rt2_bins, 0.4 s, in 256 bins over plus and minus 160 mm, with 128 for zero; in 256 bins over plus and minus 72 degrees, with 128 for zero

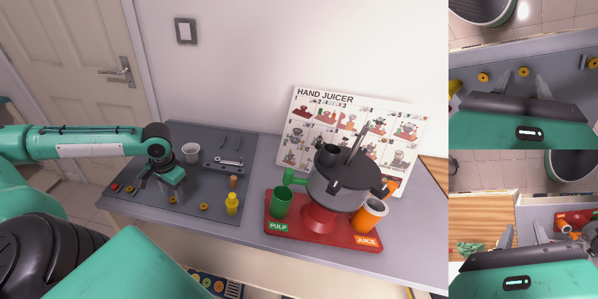R 545 -389 362, 0 0 -100, -50 87 0, 43. L 345 417 52, 0 0 -100, -4 100 0, 54. Base. Head 36 40. Camera 122 50 565, 62 45 -64, 59 -81 0

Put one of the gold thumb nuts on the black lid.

0 128 128 128 128 128 128 156 127 128 122 128 128 128 152 128 128 128 128 128
